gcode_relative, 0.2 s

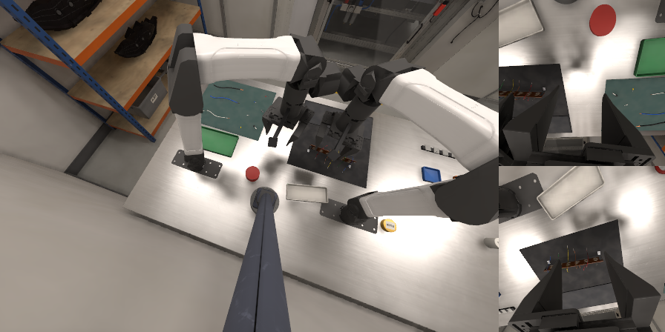R 202 -145 126, -6 0 -100, 10 100 0, 75. L 196 25 137, 1 -1 -100, 26 97 -1, 75. Camera -107 18 617, 34 12 -93, 33 -94 0

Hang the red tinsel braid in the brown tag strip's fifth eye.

M2
